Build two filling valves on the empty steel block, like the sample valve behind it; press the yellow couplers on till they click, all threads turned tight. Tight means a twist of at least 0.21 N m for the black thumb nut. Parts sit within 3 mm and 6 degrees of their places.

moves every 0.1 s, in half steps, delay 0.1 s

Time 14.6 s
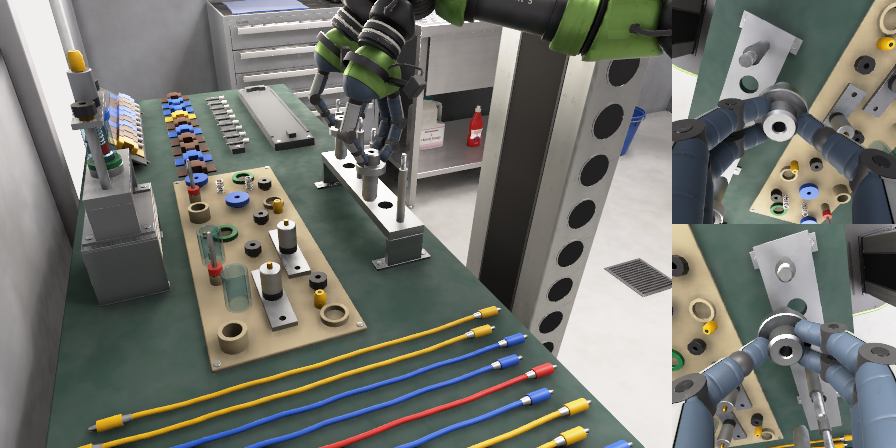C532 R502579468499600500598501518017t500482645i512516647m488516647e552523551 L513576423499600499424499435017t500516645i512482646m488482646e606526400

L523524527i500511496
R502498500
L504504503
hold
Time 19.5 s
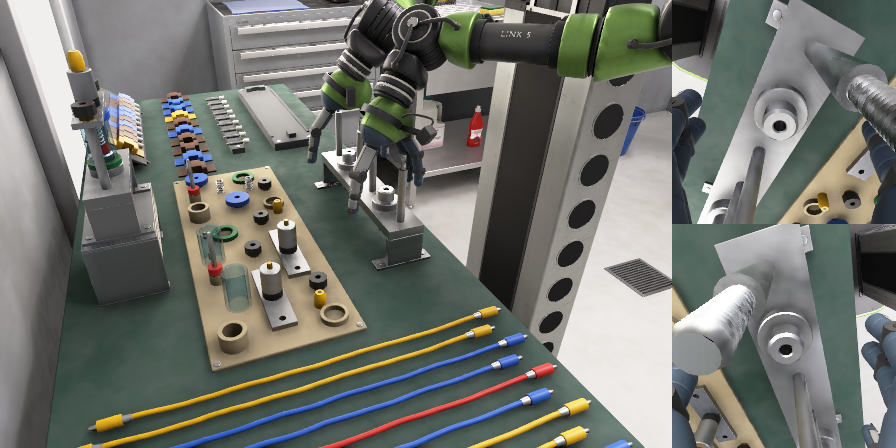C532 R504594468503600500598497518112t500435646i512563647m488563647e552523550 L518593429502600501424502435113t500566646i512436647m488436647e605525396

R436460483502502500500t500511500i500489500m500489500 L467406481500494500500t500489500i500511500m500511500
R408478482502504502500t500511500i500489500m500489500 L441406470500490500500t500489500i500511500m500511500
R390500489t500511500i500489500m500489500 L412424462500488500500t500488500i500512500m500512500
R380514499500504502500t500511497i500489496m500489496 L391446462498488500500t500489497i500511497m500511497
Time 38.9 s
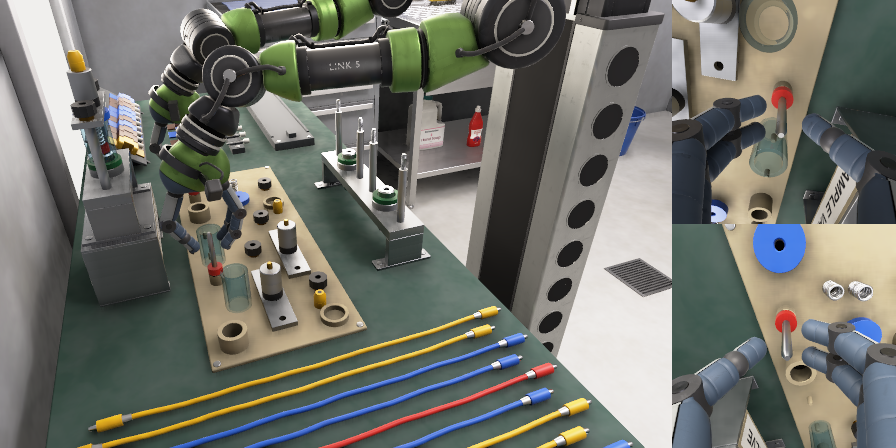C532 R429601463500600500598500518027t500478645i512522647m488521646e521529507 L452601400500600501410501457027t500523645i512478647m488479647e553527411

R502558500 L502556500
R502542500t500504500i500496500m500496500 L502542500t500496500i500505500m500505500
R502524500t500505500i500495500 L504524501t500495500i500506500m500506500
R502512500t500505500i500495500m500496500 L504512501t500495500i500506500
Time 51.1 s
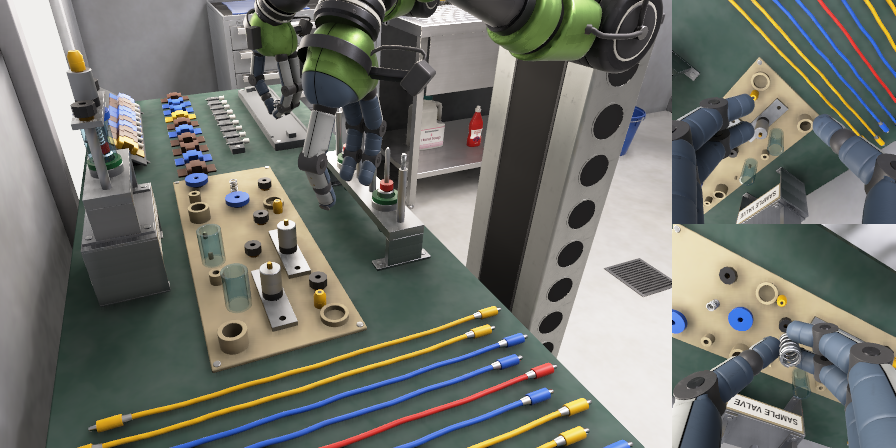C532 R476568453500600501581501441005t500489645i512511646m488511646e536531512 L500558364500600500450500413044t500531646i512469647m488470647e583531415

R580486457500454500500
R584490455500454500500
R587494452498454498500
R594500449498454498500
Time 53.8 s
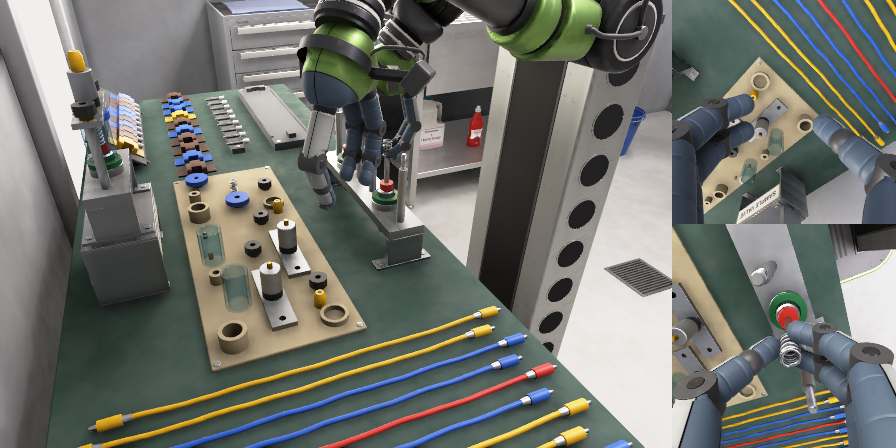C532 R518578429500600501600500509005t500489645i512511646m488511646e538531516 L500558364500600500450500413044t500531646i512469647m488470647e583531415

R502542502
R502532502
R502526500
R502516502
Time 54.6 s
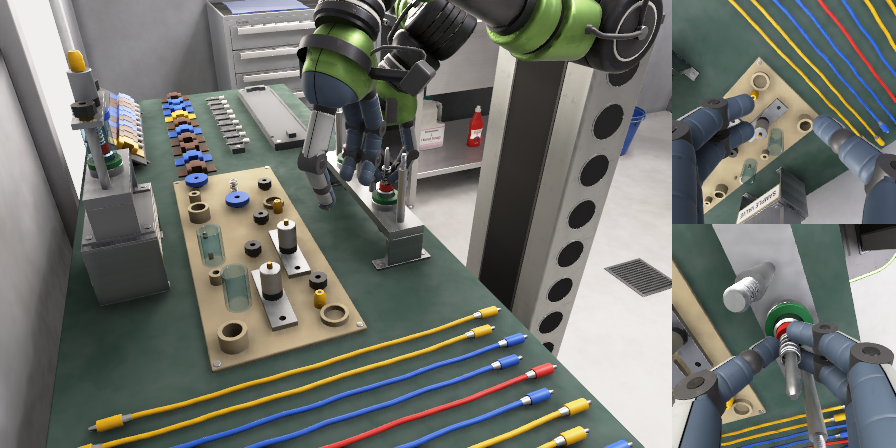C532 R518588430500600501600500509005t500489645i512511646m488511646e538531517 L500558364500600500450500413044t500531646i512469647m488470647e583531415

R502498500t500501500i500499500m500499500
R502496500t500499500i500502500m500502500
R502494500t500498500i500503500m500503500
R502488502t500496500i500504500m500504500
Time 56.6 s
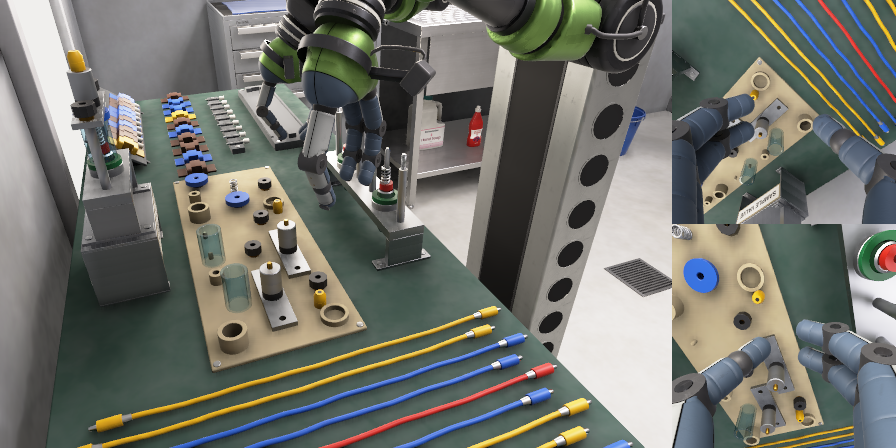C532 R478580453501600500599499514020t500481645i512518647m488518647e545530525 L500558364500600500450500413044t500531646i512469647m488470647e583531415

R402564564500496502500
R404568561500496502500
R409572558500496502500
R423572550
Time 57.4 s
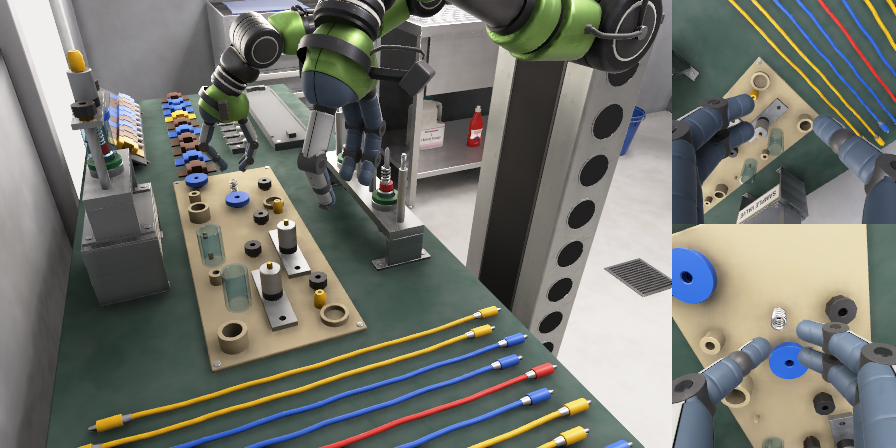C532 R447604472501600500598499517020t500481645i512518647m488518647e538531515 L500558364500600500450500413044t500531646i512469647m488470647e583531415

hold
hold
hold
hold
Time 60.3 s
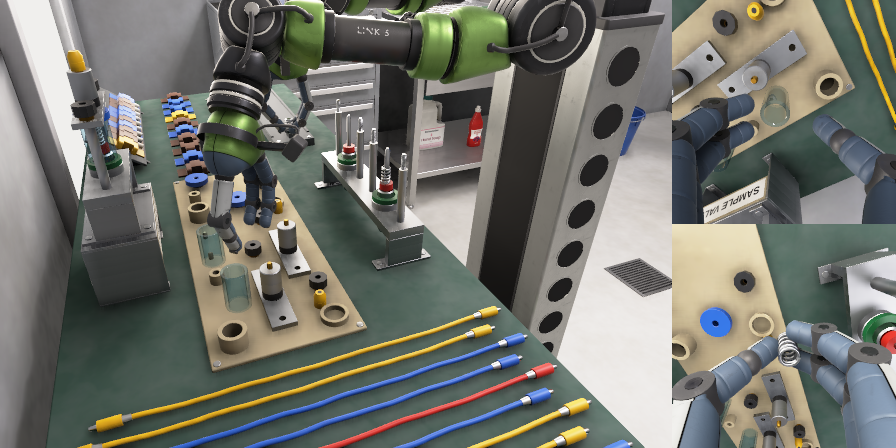C532 R479581470500600500598500518005t500488645i512510647m488509646e556527533 L469585383501600500469500405044t500531646i512469647m488470647e561529410

R614442490 L471572521500492502500
R606452490 L486554511
R587470493 L495530505502498500500
R564488494
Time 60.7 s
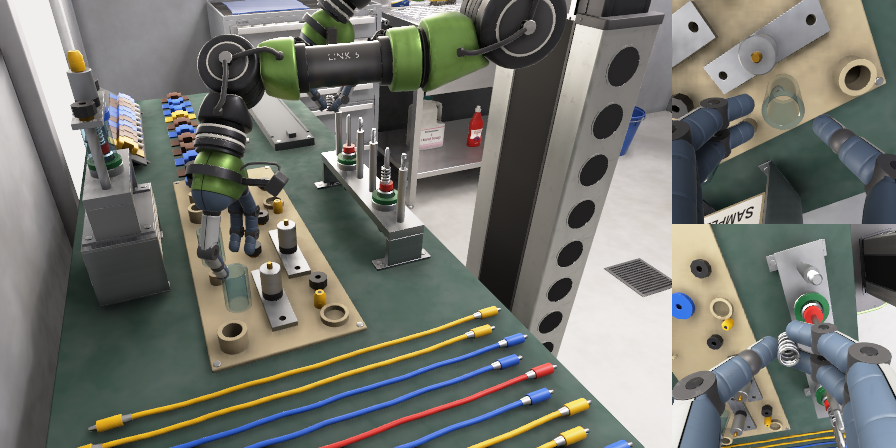C532 R498571468500600500598500518005t500488645i512510647m488509646e555524547 L463598387500600500474500403044t500531646i512469647m488470647e553527410

R538498495
hold
R506500499
R502500498500500500500
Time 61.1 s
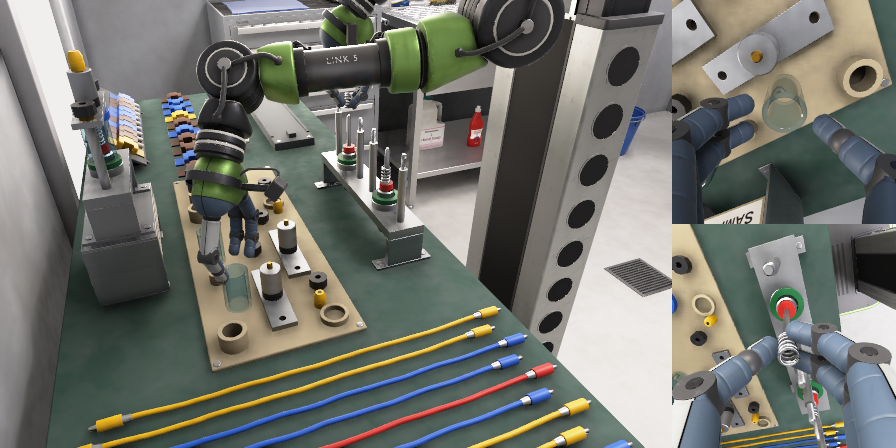C532 R504570468500600500598500518005t500488645i512510647m488509646e551523551 L463599387500600501474501403044t500531646i512469647m488470647e552527410

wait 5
R504500499
hold
hold
hold
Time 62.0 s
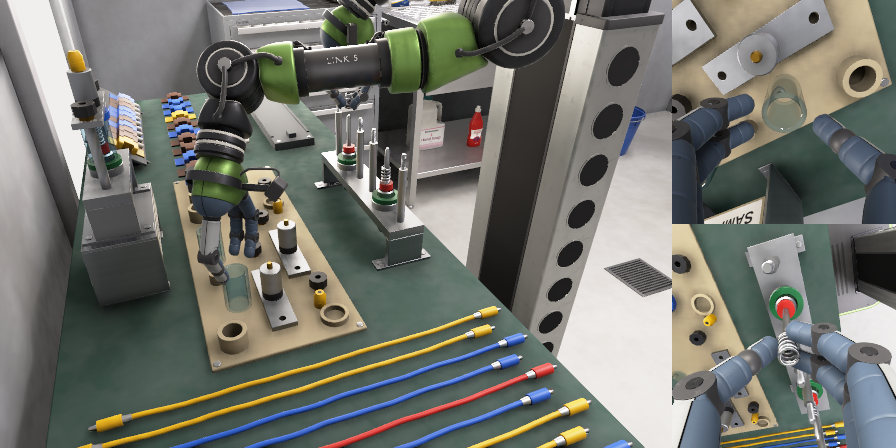C532 R504570467500600500598500518005t500488645i512510647m488509646e551523551 L463599387500600501474501403044t500531646i512469647m488470647e552527410

R502504500i500493497m500495498
R502510500502500500500t500507497m500494498
R502520500
R502530500t500508497i500493497 L502502500
R502544500 L502516498
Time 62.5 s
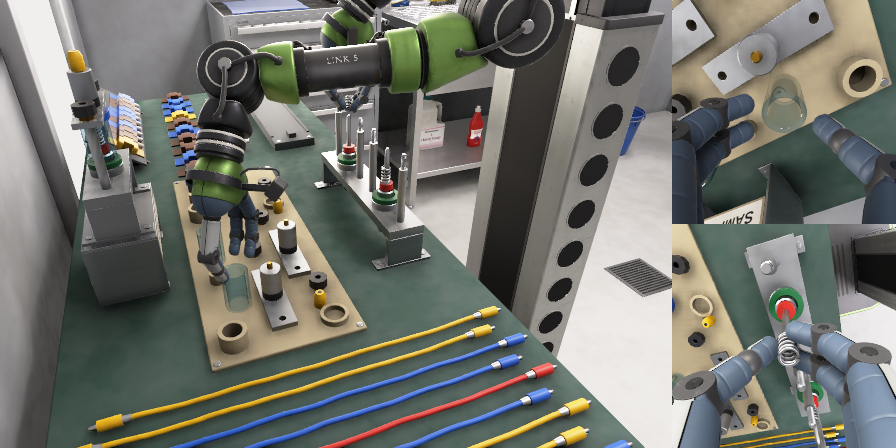C532 R504572467500600501598500518004t500488645i512510647m488509646e551523551 L463599387500600501474501403044t500531646i512469647m488470647e552527410

R502554500 L500530498
R502558500 L500540498
R502556500 L500540498t500495500i500505500m500505500
R502546500 L502528500i500506500
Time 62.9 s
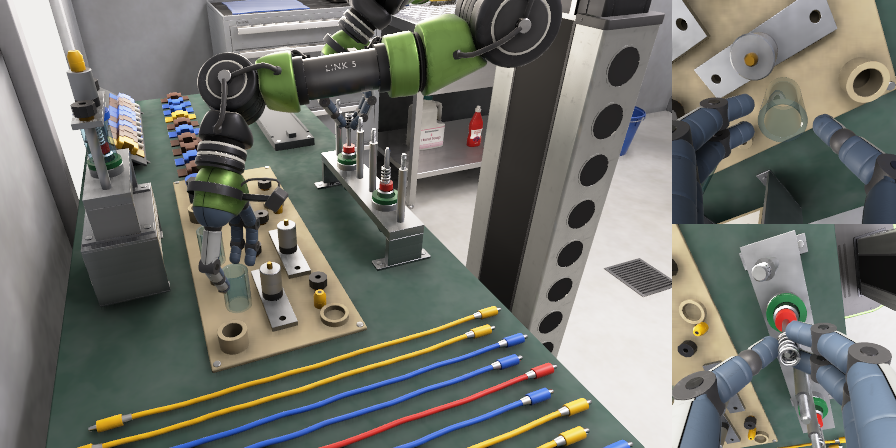C532 R504581467500600501598500518004t500489645i512510647m488509646e551523551 L463603387500600501474501403044t500531646i512469647m488470647e551527410

R502536500 L504514501t500495500i500506500m500505500
R502522500 Lt500495500i500506500m500505500
Lt500495500i500506500m500505500
L502500500t500499500i500502500m500505500
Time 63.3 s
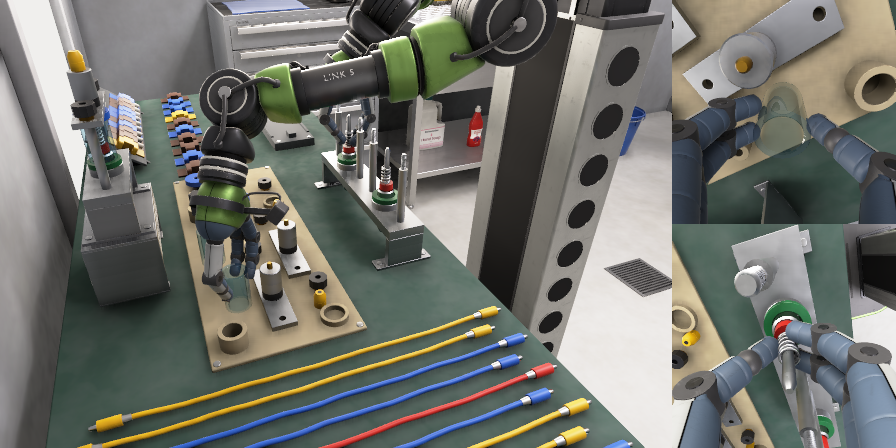C532 R504588467500600501598500518004t500489645i512510647m488509646e550523551 L463607387500600501474501403032t500525646i512476647m488476647e550527410

Lt500497499i500503499m500502499
Lt500494498i500505498m500503499
Rt500505498i500495498m500496498 Lt500490497i500508497m500505498
R502498500t500502499i500498499m500498499 Lt500490497m500506498
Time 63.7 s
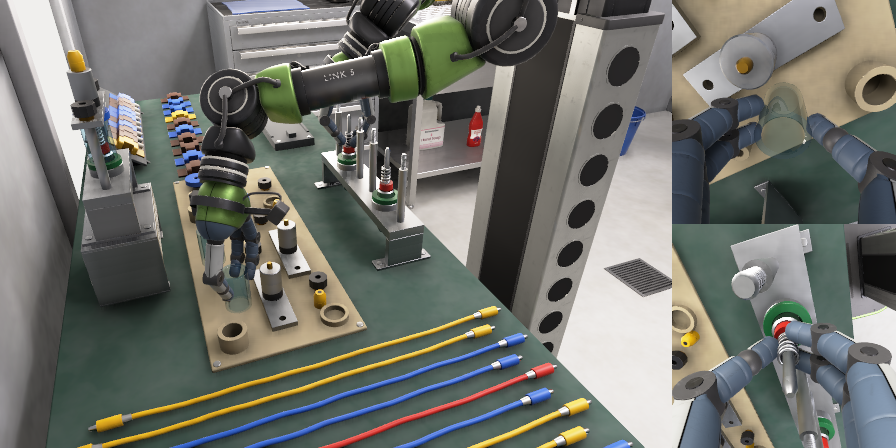C532 R504588467500600501598500518004t500488645i512510646m488509646e551523551 L463607387500600501474501403031t500525646i512477647m488477647e550526410

Rt500499500i500501500m500501500
R502496500t500498500i500502500m500502500
R502494500t500497500i500503500m500504500
R502490500t500496500i500504500m500505500
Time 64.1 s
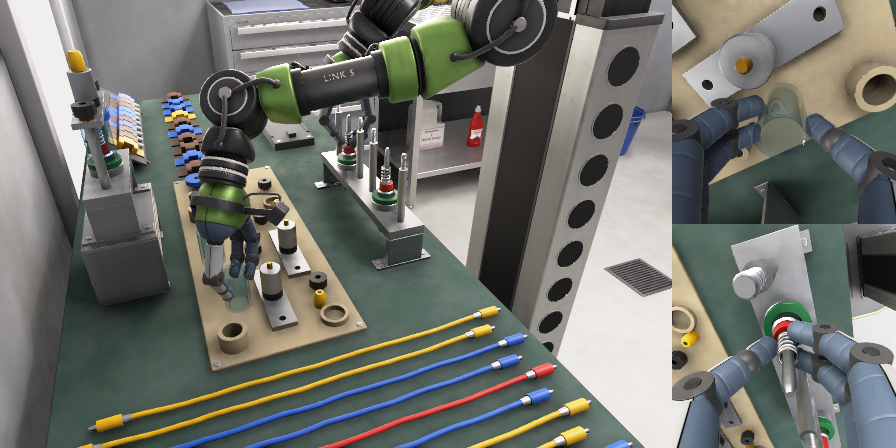C532 R504588467500600501598500518008t500486645i512512647m488510646e551523551 L463607387500600501474501403030t500524645i512477647m488477646e550527410

R502482498t500494500i500507500m500508500 L502496500
R502466498t500497500i500505500m500506500 L501482504
R502448500t500497500i500504500m500505500 L501464515500502500500
R492426500500502500500t500490500i500510500m500511500 L502444539500504502500
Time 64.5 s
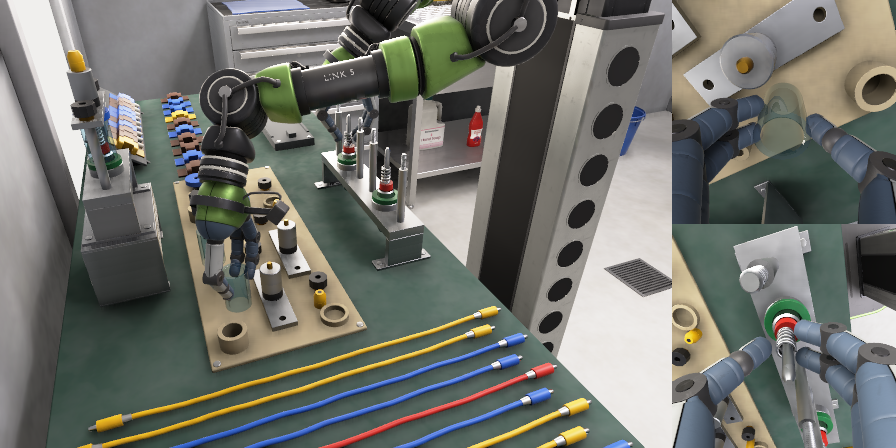C532 R504584467500600501598500518019t500481645i512518647m488518646e551523551 L463606387500600501474501403030t500524645i512477647m488477646e550527410

R477410502t500488500i500512500m500512500 L505432566500508500500
R453404503500504500500t500490500 L509426589500512500500
R431408507500506500500 L517426601500514500500
R409420507500508502500 L528430605500516500500
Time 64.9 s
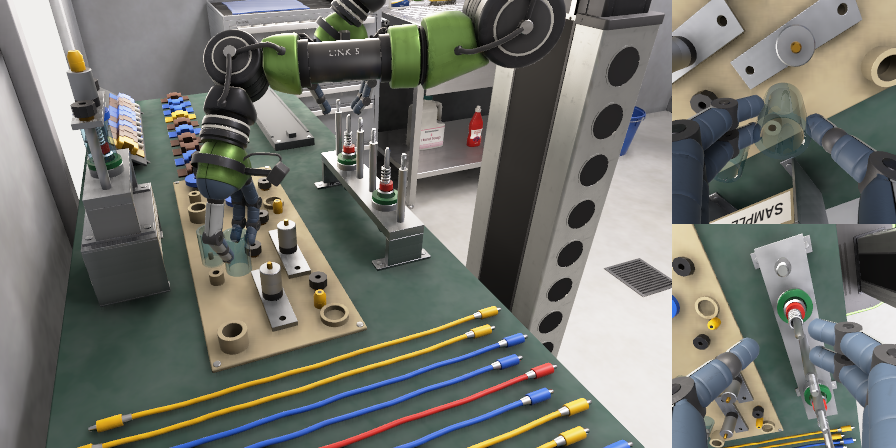C532 R500570468500600501599500517040t500471645i512528647m488528646e553524548 L463595397500600500470500405030t500524645i512477647m488477646e554528413

R395434508500508502500 L538430605500518498500
R384450508 L552432600502520498500
R384464508502506500500 L563432594502520498500
R393480507 L580436583502520498500
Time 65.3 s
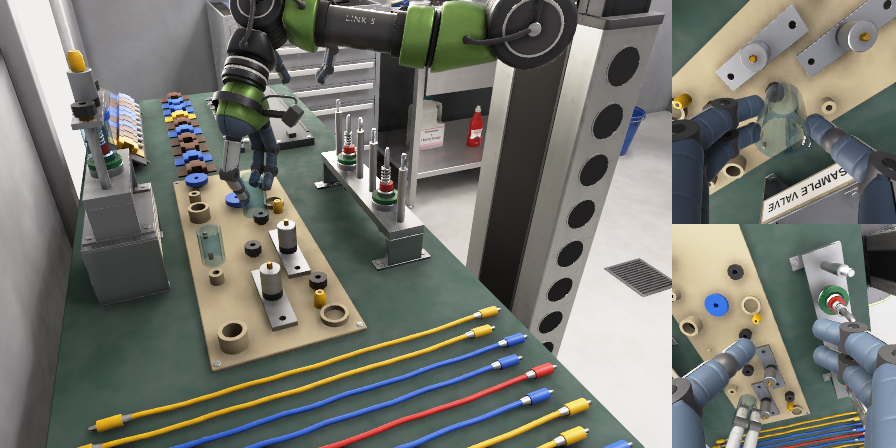C532 R482558469500600500599500513044t500469645i512530647m488530646e553528533 L469583416500600500460500408030t500524645i512477647m488477646e561529416

R409492507500504502500 L592438573500520500500
R433506507500504502500 L605442557500520500500
R456512504 L614444541500520498500
R479512502 L622450524502520498500
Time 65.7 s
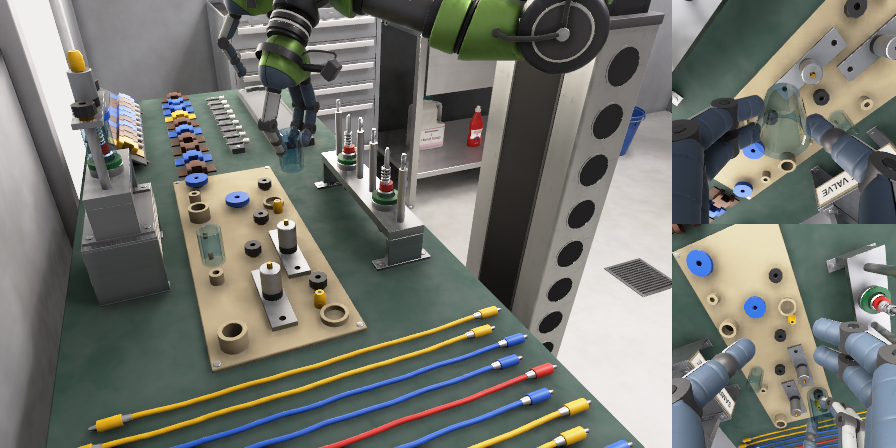C532 R464556470501600500600499510044t500469645i512530647m488530646e545530521 L484572429500600500449500414030t500524645i512477647m488477646e572531414

L625456508502518498500
L624466494502514498500
L613474484500512498500
L591488481500508498500
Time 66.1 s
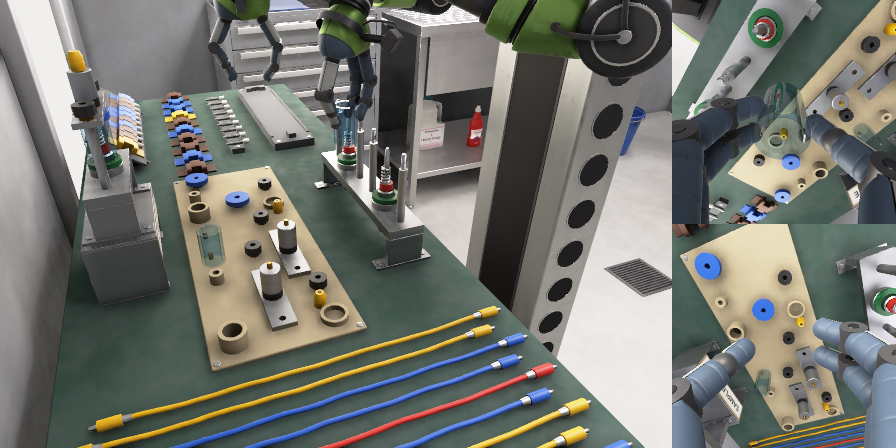C532 R461558470500600500600500509044t500469645i512530647m488530646e544530520 L505564432500600501440501420030t500524645i512477647m488477646e589530406

L567498483500506498500
L537504489
hold
hold
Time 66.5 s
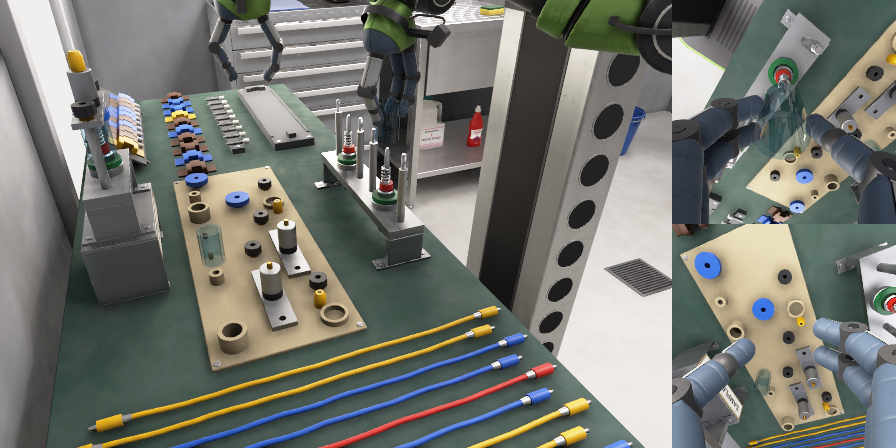C532 R462558470500600500600500509044t500469645i512530647m488530646e544530520 L519562429501600501436501423030t500524645i512477647m488477646e600527398

hold
hold
hold
L504504503
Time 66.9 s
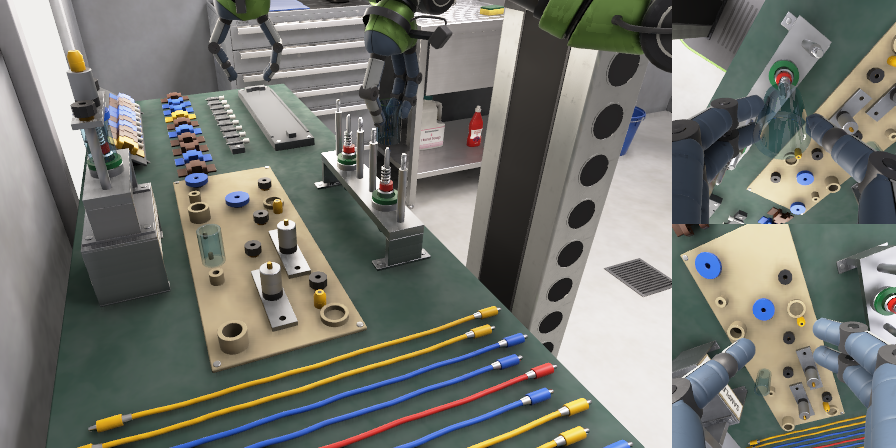C532 R461558470500600500600500509044t500469645i512530647m488530646e544530520 L519563429501600501436501423030t500524645i512477647m488477646e601527398

L504512503
L502520502
L502526500
L502536500
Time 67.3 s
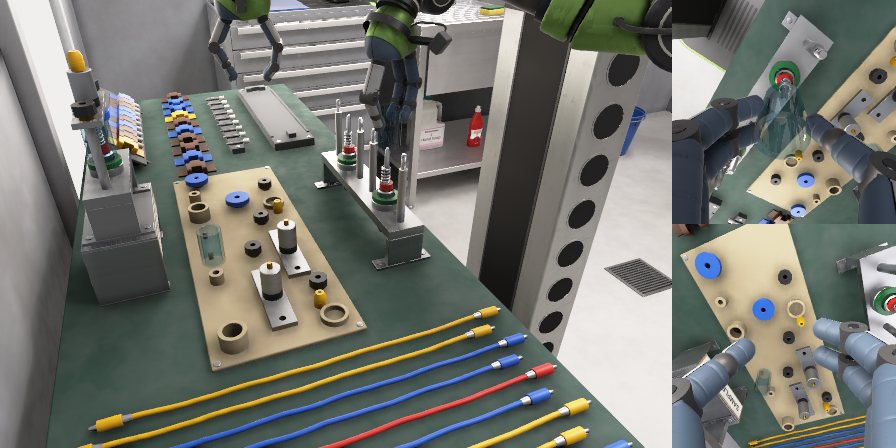C532 R462558470500600500600500509044t500469645i512530647m488530646e544530520 L519566430501600501436501423030t500524645i512477647m488477646e601527397

L502548500
L502562500
L502572500
L504570501
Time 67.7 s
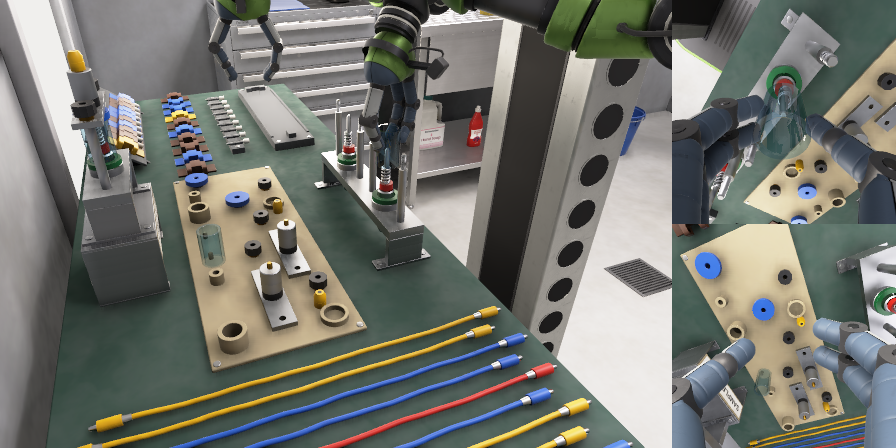C532 R462558470500600500600500509044t500469645i512530647m488530646e544530520 L519574429501600501436501423030t500524645i512477647m488477646e602526397

L502558500
L502542500
L502532500
L502518502
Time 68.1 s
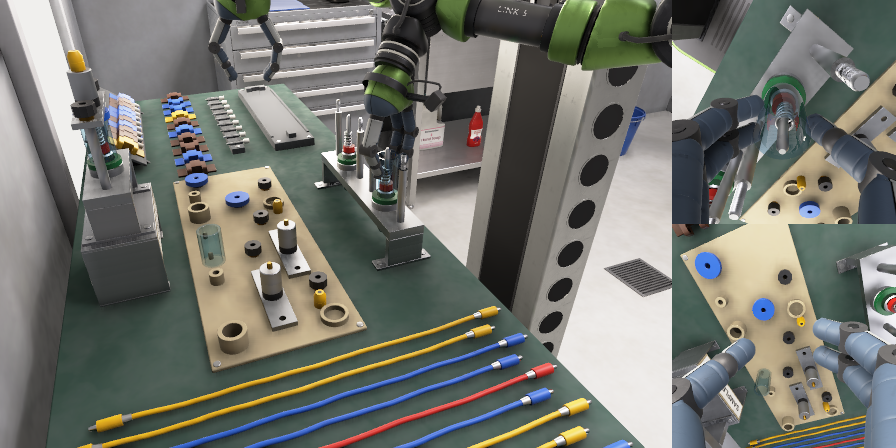C532 R462558470500600500600500509044t500469645i512530647m488530646e544530520 L519585429501600501436501423030t500524645i512477647m488477646e602526397

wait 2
L502500500
hold
R500498498 Lt500493498i500506499m500505499
R497498485500502500500 L502498500t500498500i500502500m500502500
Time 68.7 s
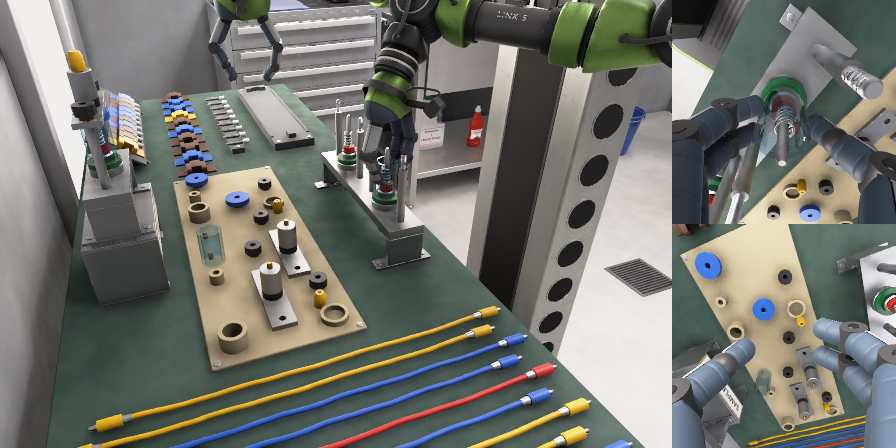C532 R462558470500600500600500509044t500469645i512530647m488530646e544530520 L519586429501600501436501423030t500524645i512477647m488477646e602526397

R492500466500504500500 Lt500501500i500499500m500499500
R486512438500506500500 L502496500t500502500i500498500m500498500
R480528417500510500500 L502494500t500503500i500497500m500496500
R477544400500514500500 L502490500t500504500i500496500m500495500
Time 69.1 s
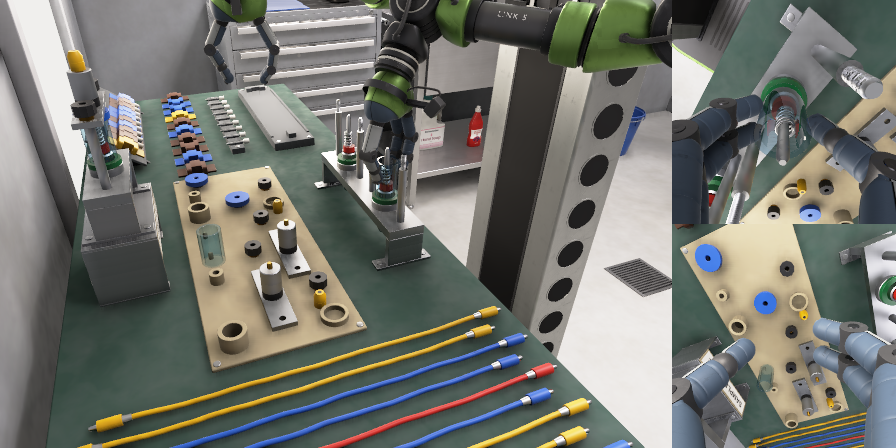C532 R460558464500600500600500507044t500469645i512530647m488530646e540531517 L519586430501600501436501423033t500526646i512476647m488476647e602526397

R476552393500518500500 L500482500t500505500i500495500m500495500
R476560393500520500500 L502468500t500503500
R476562395500520502500 L500450498500502500500t500503500i500497500m500497500
R477568398498520502500 L500430490500508500500t500505500i500495500m500495500
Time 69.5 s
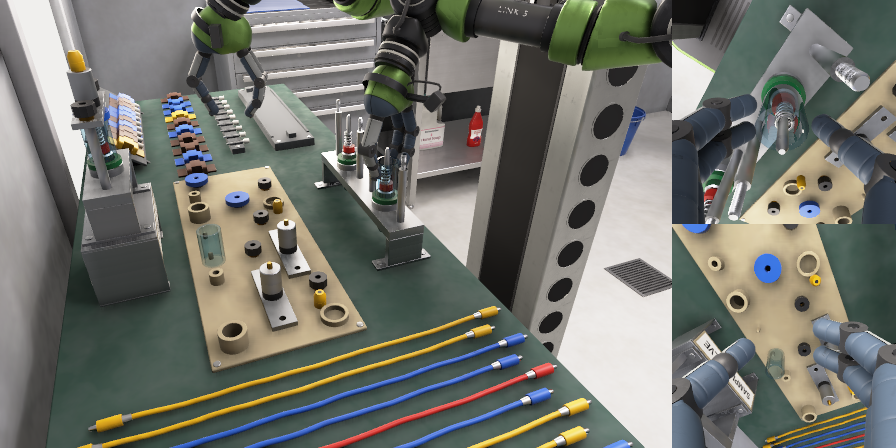C532 R456567446501600501600499497044t500469645i512530647m488530646e530530507 L519583429501600501436501423043t500531646i512471647m488471647e603526396

R477570400498520502500 L497416475500514500500
R478576404498520502500 L493408454498524502500
R479578408500518502500 L490410437498530502500
R483582421500516500500 L490424429498530502500
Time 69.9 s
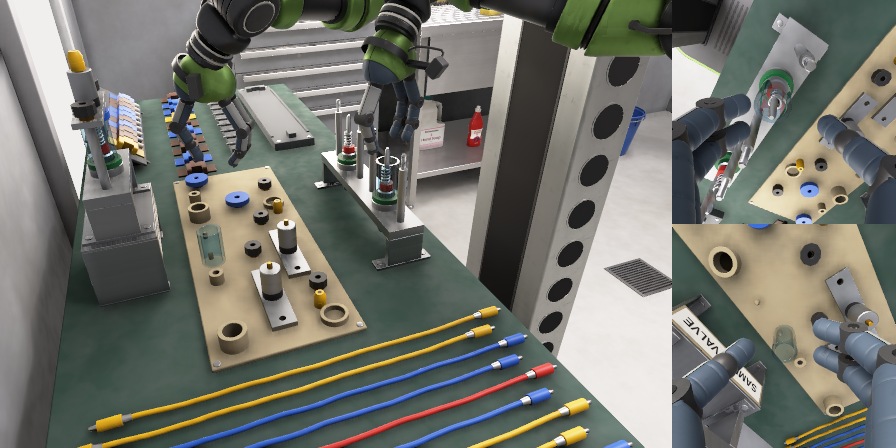C532 R451580427500600501599500484044t500469645i512530647m488530646e521526493 L518569425501600501430501428051t500535646i512467647m488466647e605525397

R486580436498514500500 L489440431500524502500
R492570460 L492466446500516502500
R496552481498506502500 L496484460498510502500
R499530496 L498496479498506502500
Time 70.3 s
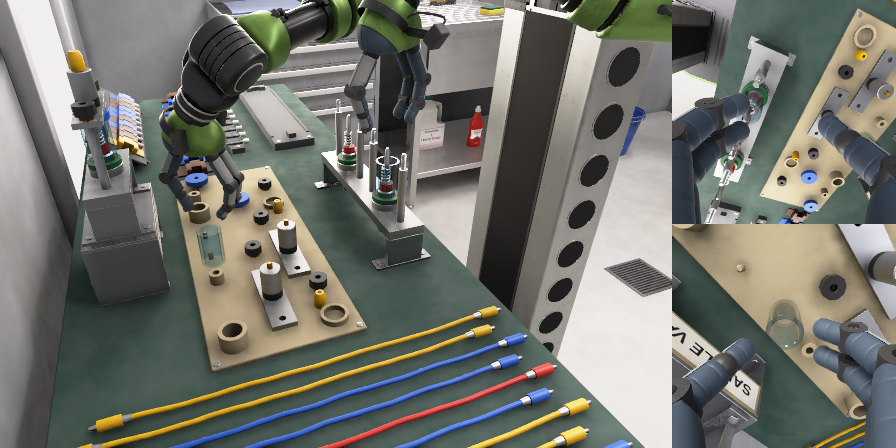C532 R448595414500600501597500476044t500469645i512530647m488530646e513520479 L516558413500600501420501440052t500535646i512466647m488466647e611524404

R502512500
R502502502500500500500
hold
hold
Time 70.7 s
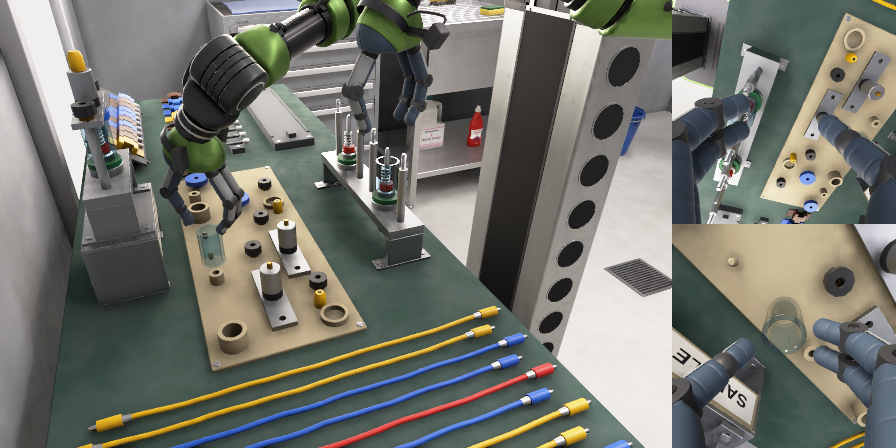C532 R448599414500600500597500474044t500469645i512530647m488530646e512519477 L516558410500600500418500442052t500535646i512466647m488466647e613524406

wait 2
L501500504
R499498504
L501500504
hold
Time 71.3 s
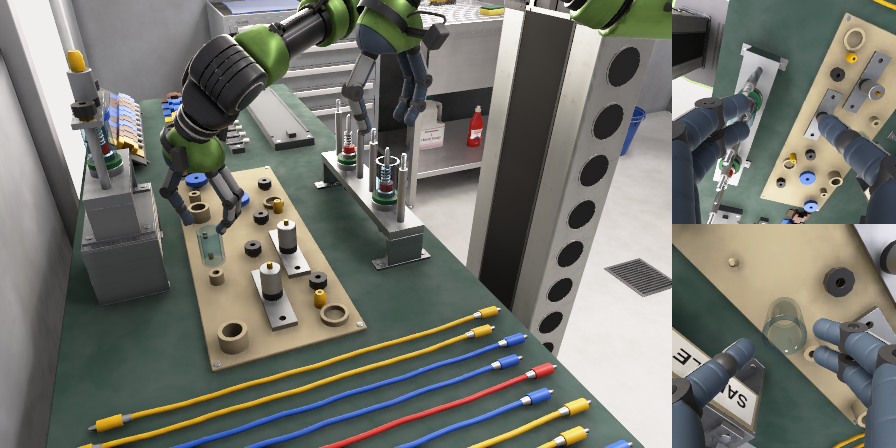C532 R448599414500600500597500474044t500469645i512530647m488530646e512519477 L516558410500600500418500442052t500535646i512466647m488466647e613524406

R502498502
hold
hold
R504516503
R503532505
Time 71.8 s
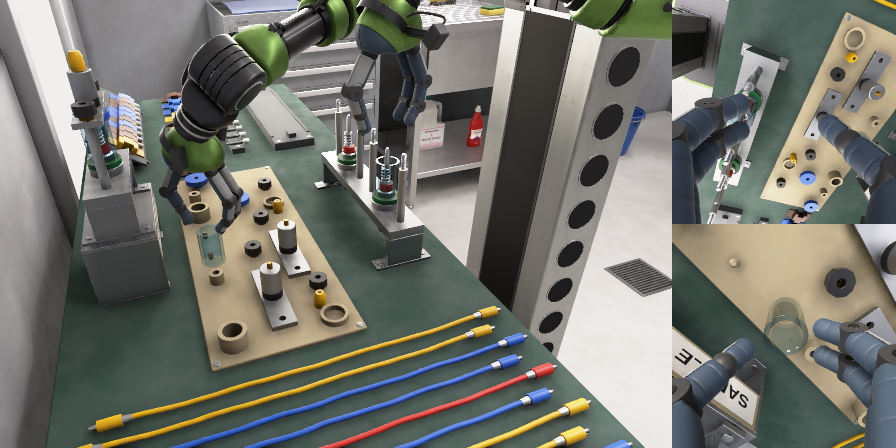C532 R448599414500600500597500474044t500469645i512530647m488530646e512519477 L516558410500600500418500442052t500535646i512466647m488466647e613524406

R504542503
R502538502t500504500i500495500m500496500
R500526500t500505500m500495500
R502514502i500495500
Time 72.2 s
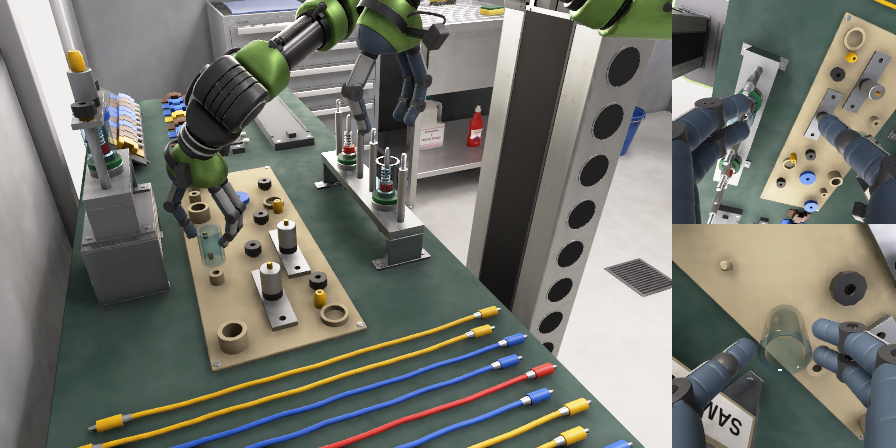C532 R448606414500600501597500475038t500472645i512527647m488527646e510517475 L516558410500600500418500442052t500535646i512466647m488466647e613524406

R500504502t500505500i500495500m500495500
Rt500505500i500495500m500495500
Rt500502500i500495500
Rt500502499i500498499m500499499
Rt500505498i500496498m500497499
R502496502t500509497i500494498m500495498
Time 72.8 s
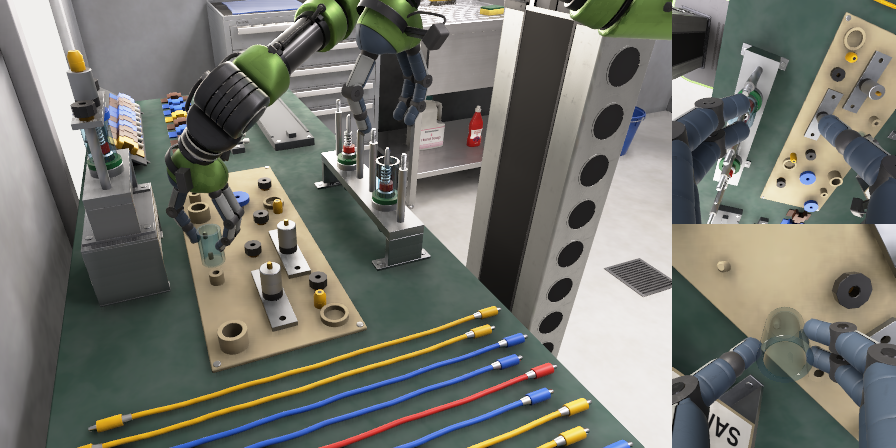C532 R448607414500600500597500474032t500474646i512523647m488524647e510517474 L516558410499600500418500442052t500535646i512466647m488466647e613524406

R502482502
R504462503i500493498m500494499
R514440513
R529424528500498500500
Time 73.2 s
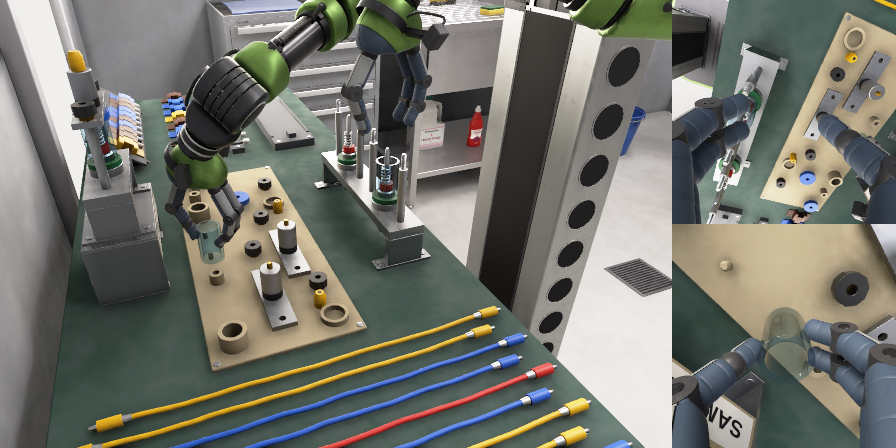C532 R448604414500600500597500474031t500476645i512523647m488524646e511518476 L515558410500600500418500442052t500535646i512466647m488466647e613524406

R548416546
R564418559500496500500
R576424570
R579430575500496498500
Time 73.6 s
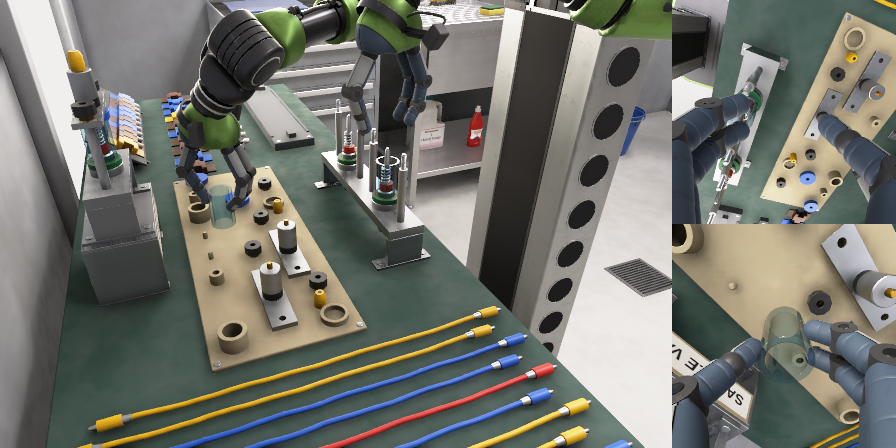C532 R455591420500600500597500476031t500476645i512523646m488523647e520525488 L516558410500600500418500442052t500535646i512466647m488466647e613524406

R583436577500496498500
R582440579500496498500
R586444580502496498500
R586446580502496498500
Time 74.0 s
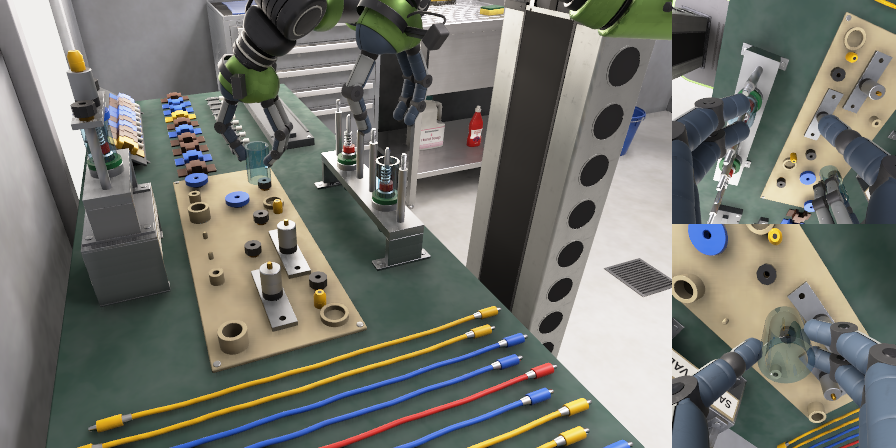C532 R469579434500600500598500478031t500476645i512523646m488523647e531530504 L516558410500600500418500442052t500535646i512466647m488466647e613524406

R588450582502496500500
R588452582500496500500
R588456582500496498500
R588458582500496498500
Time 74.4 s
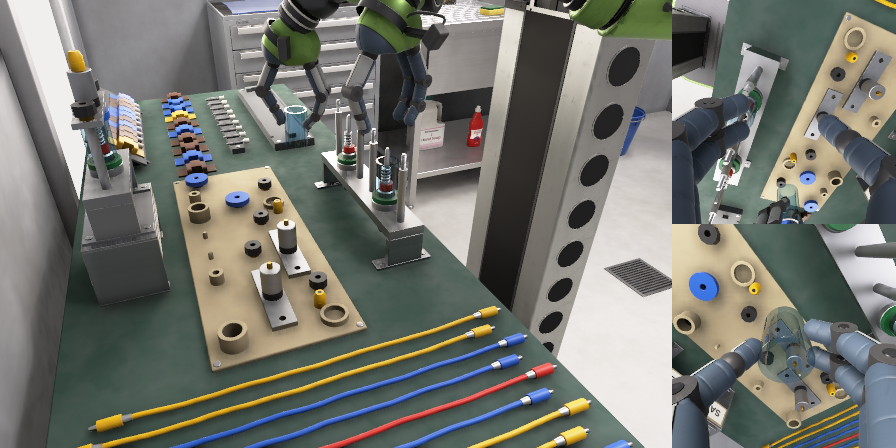C532 R486568450500600500598500481031t500476645i512523646m488523647e542530524 L516558410500600500418500442052t500535646i512466647m488466647e612524406

R584464580
R577472574
R562486559500498498500
R545496541
